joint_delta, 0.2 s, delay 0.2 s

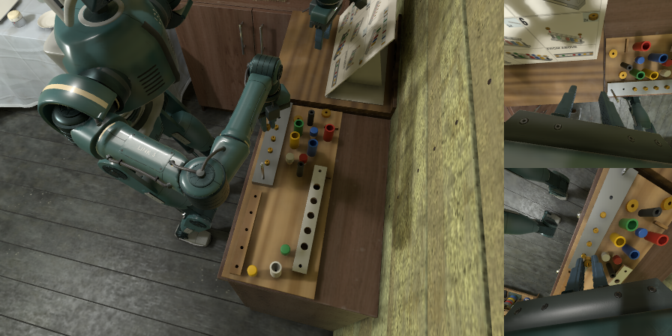R joints 86 19 -86 102 -93 94 -43, 402 -15 160, 0 -1 -100, 80 60 -1, 15. L joints 98 49 -88 89 -85 97 -156, 506 268 232, 0 -1 -100, -29 -96 1, 42. Torso joints 394. Base. Camera 543 -554 917, -18 46 -87, 97 24 -7

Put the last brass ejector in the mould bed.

R459332459338449453508486 B500500500
